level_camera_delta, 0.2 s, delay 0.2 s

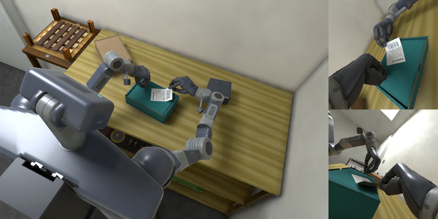R 97 952 730, -77 56 31, -46 -82 34, 0, tips 12 41 124, 19 48 125, 5 48 125, -13 47 122, -27 49 109. L -44 951 734, 6 100 1, -94 6 -33, 0, tips 14 -41 124, 21 -51 125, 4 -50 125, -12 -51 122, -28 -53 110. Base. Camera 1053, 6 85 53, 100 -7 0

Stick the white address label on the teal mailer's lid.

R499502500500500500501t505519493i500488495m500495497r500500500l500500500 L515502500500501501500t501497499i499503499m500501500r500500500l500500500 B500500500
